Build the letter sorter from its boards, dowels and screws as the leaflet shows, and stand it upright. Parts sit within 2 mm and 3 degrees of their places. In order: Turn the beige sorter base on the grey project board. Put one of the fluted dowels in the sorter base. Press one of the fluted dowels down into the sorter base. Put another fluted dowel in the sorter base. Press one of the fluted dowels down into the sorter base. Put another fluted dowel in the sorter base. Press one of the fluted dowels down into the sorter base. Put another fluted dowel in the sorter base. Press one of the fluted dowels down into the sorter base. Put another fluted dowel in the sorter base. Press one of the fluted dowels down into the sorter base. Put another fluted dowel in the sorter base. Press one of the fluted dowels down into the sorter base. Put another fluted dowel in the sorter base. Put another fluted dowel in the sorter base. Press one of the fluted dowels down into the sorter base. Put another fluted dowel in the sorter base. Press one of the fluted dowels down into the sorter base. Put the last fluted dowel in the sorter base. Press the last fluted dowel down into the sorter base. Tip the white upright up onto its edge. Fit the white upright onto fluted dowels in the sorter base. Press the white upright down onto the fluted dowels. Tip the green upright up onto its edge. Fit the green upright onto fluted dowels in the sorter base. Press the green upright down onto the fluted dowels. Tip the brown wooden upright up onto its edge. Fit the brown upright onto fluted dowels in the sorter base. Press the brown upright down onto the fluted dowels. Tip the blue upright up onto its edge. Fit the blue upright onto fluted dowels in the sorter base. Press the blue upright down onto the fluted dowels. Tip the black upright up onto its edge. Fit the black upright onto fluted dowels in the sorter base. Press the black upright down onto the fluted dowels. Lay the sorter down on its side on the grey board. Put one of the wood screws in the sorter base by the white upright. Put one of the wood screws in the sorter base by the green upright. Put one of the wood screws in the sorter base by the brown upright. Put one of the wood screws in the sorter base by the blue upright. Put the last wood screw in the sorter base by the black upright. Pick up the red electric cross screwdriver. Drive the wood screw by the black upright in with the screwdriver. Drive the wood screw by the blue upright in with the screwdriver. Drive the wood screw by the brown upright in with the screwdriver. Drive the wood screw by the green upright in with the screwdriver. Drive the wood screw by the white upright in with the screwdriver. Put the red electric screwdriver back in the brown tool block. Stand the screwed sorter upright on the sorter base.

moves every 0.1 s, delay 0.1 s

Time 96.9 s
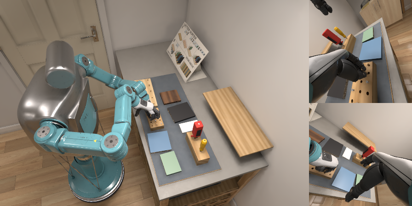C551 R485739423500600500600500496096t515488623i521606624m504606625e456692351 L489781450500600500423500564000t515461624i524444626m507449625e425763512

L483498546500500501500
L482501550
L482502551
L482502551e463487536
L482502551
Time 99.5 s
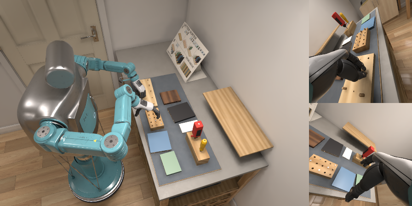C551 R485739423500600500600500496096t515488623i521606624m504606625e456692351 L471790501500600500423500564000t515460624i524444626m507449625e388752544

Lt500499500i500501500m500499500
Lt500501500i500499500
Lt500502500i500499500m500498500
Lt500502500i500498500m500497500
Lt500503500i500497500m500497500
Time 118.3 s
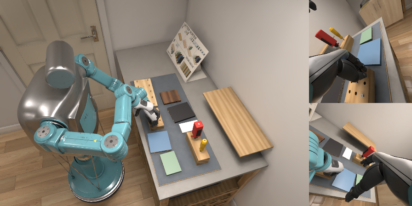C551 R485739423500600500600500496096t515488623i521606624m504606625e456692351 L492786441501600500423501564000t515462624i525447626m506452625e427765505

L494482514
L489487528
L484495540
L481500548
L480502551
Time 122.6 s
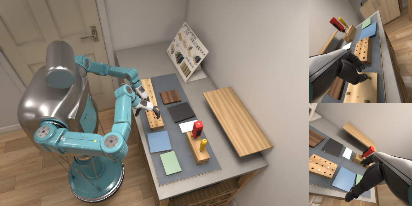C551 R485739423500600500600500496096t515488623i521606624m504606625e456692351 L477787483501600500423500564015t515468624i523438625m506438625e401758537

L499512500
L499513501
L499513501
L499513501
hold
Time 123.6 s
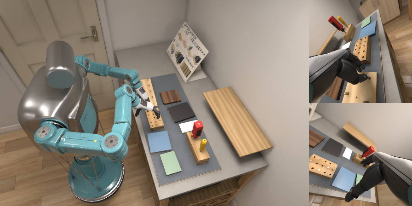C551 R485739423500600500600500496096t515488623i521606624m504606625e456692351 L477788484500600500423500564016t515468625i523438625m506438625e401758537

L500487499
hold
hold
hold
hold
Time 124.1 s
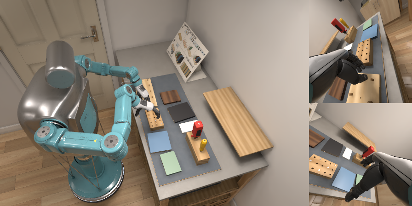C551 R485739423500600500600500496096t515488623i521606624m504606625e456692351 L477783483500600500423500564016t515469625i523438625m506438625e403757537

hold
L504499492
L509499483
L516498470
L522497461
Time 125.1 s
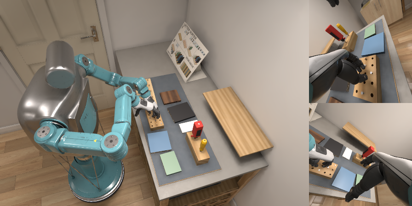C551 R485739423500600500600500496096t515488623i521606624m504606625e456692351 L492781454499600500423500564016t515469625i523438625m506438625e424762516

L517500468
L510503480
L505504491
hold
hold
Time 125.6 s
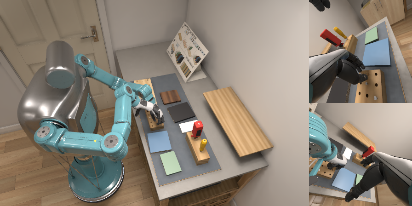C551 R485739423500600500600500496096t515488623i521606624m504606625e456692351 L499782442500600500423500564016t515469625i523438625m506438625e432761504

L500500500
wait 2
L500504500
L500508500
L500512500
L500513500
L500510500
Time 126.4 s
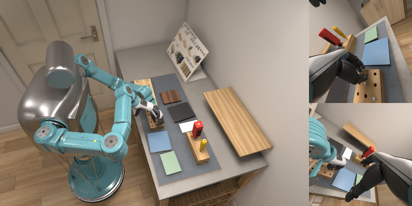C551 R485739423500600500600500496096t515488623i521606624m504606625e456692351 L499785442500600500423500564016t515469625i523438625m506438625e431762504

L500506500
L500503500
hold
hold
Lt501494499i501504500m500504500
hold
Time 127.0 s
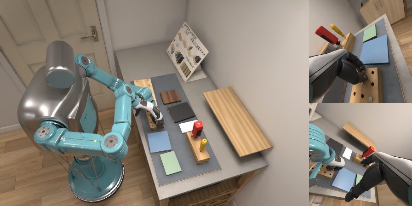C551 R485739423500600500600500496096t515488623i521606624m504606625e456692351 L499788442500600500423500564016t515469625i523438625m506438625e430763504

Lt500494500i500505500m500504500
Li500505500m500504500
Lt500497500i500505500m500504500
Lt500495500i500505500m500504500
Lt500495500i500505500m500504500
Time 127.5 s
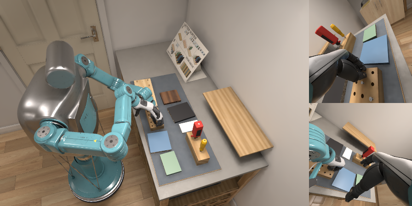C551 R485739423500600500600500496096t515488623i521606624m504606625e456692351 L499788442500600500423500564002t515462625i524445626m506444625e430763504

Lt500499500i499501500m500501500
Lt500499499i499501499
hold
Lt500496499i500503499m500502499
hold
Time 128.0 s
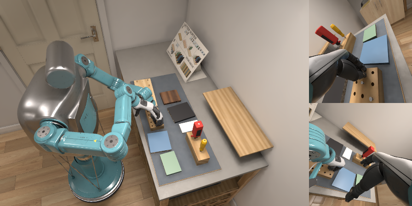C551 R485739423500600500600500496096t515488623i521606624m504606625e456692351 L499788442500600500423500564000t515461625i524447626m506446625e430763504

hold
hold
hold
hold
L500498500
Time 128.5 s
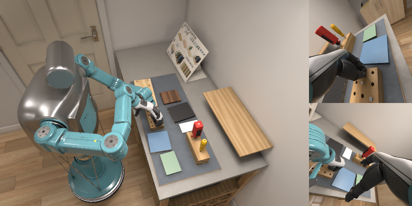C551 R485739423500600500600500496096t515488623i521606624m504606625e456692351 L499788442500600500423500564000t515460625i524448625m506446625e430763504

L500495500
L500490500
L500486501
L499482507
L498482514
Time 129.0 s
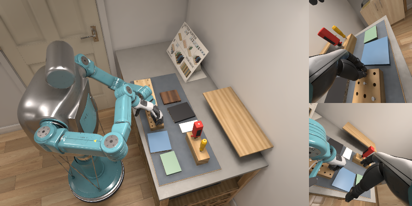C551 R485739423500600500600500496096t515488623i521606624m504606625e456692351 L499784442500600500423500564000t515460625i524448625m506446625e432762504

L497487529
L496494542
L495500551
L495502554e480496534
L495502555501500501500e479495533
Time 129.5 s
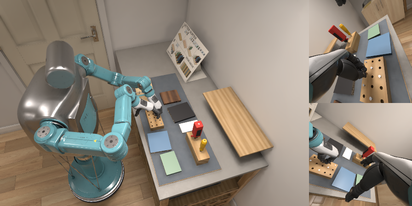C551 R485739423500600500600500496096t515488623i521606624m504606625e456692351 L497779459501600500423501564000t515460625i524448625m506446625e428760516

L495503555e479492532
L495506551e479492529
L496509543
L497515528
L499518514
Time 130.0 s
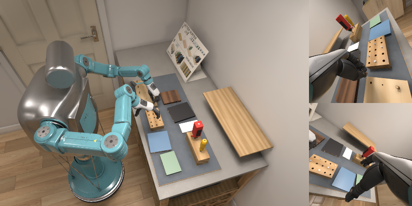C551 R485739424500600500600500496096t515488623i521606624m504606625e456692351 L495781486500600500423500564000t515460625i524448625m506446625e417756532

L499515505
L500509501
L500504500
hold
hold
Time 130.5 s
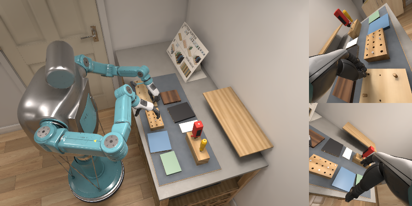C551 R485739423500600500600500496096t515488623i521606624m504606625e456692351 L494787490500600501423500564000t515460625i524448625m506446625e414757533

L500501500
L499502499
L499503499499500500500
L499504499
L500505500
L500505500
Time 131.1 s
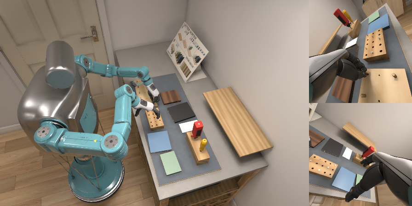C551 R485739423500600500600500496096t515488623i521606624m504606625e456692351 L494789490500600500423500564000t515460625i524448625m506446625e413757533

L500504500
hold
L500501500
hold
Lt500499499i499498500m500499500
Lt500504499i501494500m500495500
Lt500507499i500491500m500492500
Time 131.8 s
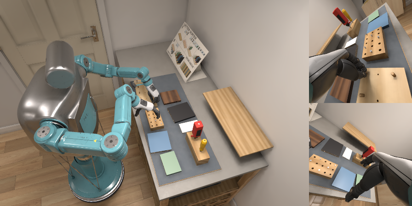C551 R485739423500600500600500496096t515488623i521606624m504606625e456692351 L494790490500600500423500564000t515460625i524448625m506446625e412758533

Lt500508500i500491500
Lt500505500i499495500
L500500500
hold
L500499500
L500492500
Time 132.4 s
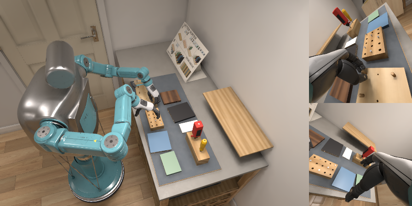C551 R485739423500600500600500496096t515488623i521606624m504606625e456692351 L494790490500600500423500564015t515468624i524438625m506438625e412758533

L501485500
L503488498
L505495495
L507501493
L508505494
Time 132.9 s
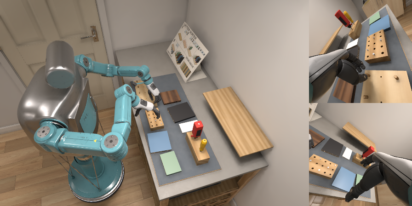C551 R485739423500600500600500496096t515488623i521606624m504606625e456692351 L495786489500600500423500564015t515468624i524438625m506438625e415757532

L505508497
L502510499
L500512500
L499514501
L499514501t500499501
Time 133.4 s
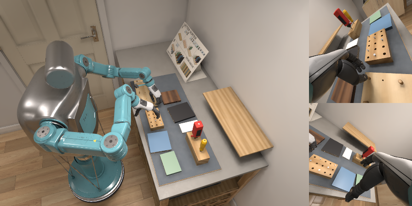C551 R485739423500600500600500496096t515488623i521606624m504606625e456692351 L497788487500600500423500564016t515469624i524438625m506438625e416758530

L499513501
L499513500
L499511500
L500504500
L500495500
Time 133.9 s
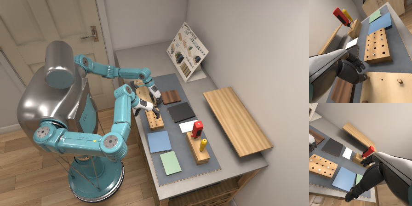C551 R485739423500600500600500496096t515488623i521606624m504606625e456692351 L497789488500600500423500564014t515467624i524438625m506438625e416758530

L500487499
L500481499
L500487500
hold
L501500500
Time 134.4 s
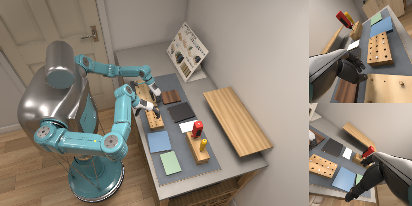C551 R485739423500600500600500496096t515488623i521606624m504606625e456692351 L497784487500600500423500564015t515468625i524438625m506438625e418756531

hold
hold
hold
R498502501501500501500
R496504501502501504500
R493507501503502507500
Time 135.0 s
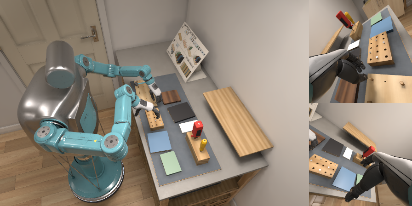C551 R485740424499600501600501496096t515488623i521606624m504606625e456692351 L497784487500600500423500564015t515468625i524438625m506438625e418756531

R489509502505502509500e500505498
R485511504507503511500e499503494
R482513505508504515500e499505494
R478514506509505518500e499508493
R475513507510506520500e499511492
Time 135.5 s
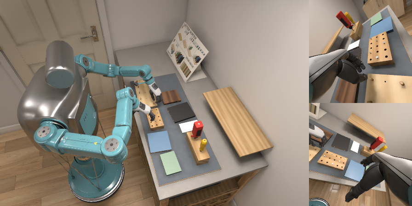C551 R476745426478597513597523492096t515488623i521606624m504606625e456695349 L497784487500600500423500564015t515468625i524438625m506438625e418756531

R471511508512507522500e499514493 L500500500
R468508509513509525500e498514491
R466504510513511528500e498514491
R466499512513513531500e497514490
R466494513514514534500e496516489
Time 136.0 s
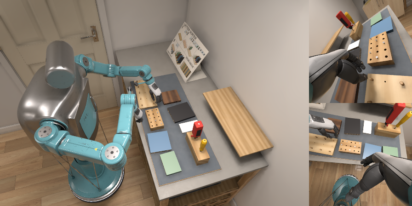C551 R458748432444573539575565487096t515488623i521606624m504606625e455701344 L497784487500600500423500564015t515468625i524438625m506438625e418756531

R467487514514516536500e495516488
R470480514514518538500e494517487
R476474513513519540500e493519486
R483468512512520543500e493519488
R492464511511520546500e492519487
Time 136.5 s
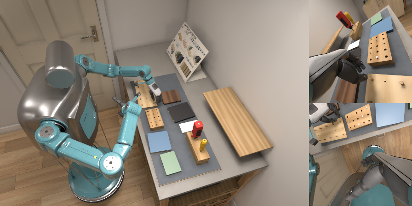C551 R443736440431513572513599494096t515488623i521606624m504606625e452710338 L497784487500600500423500564015t515468625i524438625m506438625e418756531

R502461508511521548500e490519486
R512461505509522550500e489519486
R522462501508521551500e488519486
R534464497508521553500e487519486
R545468495508522554500e487518487
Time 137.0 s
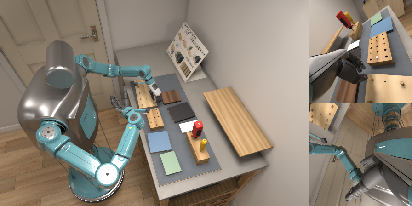C551 R450714444480456588433571520096t515488623i521606624m504606625e447719331 L497784487500600500423500564015t515468625i524438625m506438625e418756531

R555473492508524554500e487516488
R563481490507525555500e488514489
R566493487505526555500e489512491
R564507484502525553500e491510493
R556517481500523549500e492508494
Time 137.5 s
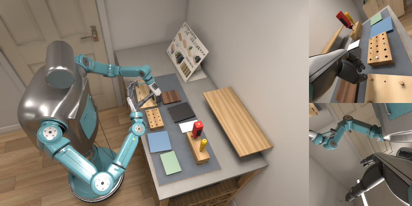C551 R484705438561469573422486560096t515488623i521606624m504606625e441726325 L497784487500600500423500564015t515468625i524438625m506438625e418756531

R547524480498521546500
R538527479497520542500
R531528477497519539500
R523528475497518537500
R516528474497517535500e497503498
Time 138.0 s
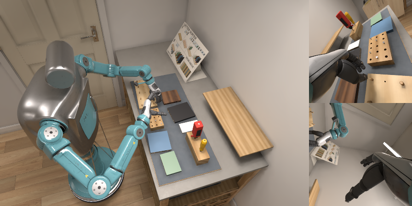C551 R506720426583533544478446581096t515488623i521606624m504606625e438729323 L497784487500600500423500564015t515468625i524438625m506438625e418756531

R509528474497516534500e498503499
R502527474497515532500e498503499
R497526475497514530500e498502499
R492524476497514529500e498501499
R488521477496513527500e499501499
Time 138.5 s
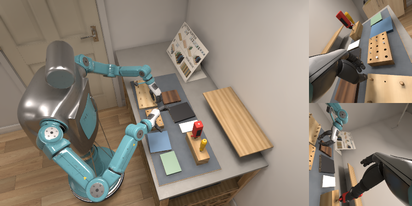C551 R507737412558578522532453582096t515488623i521606624m504606625e437730322 L497784487500600500423500564015t515468625i524438625m506438625e418756531

R486519478496511524500e499501499
R485517480496510522500e499501499
R484514481496510520500e499500499
R483511483496509518500e499500500
R484509485496507516500e499501500
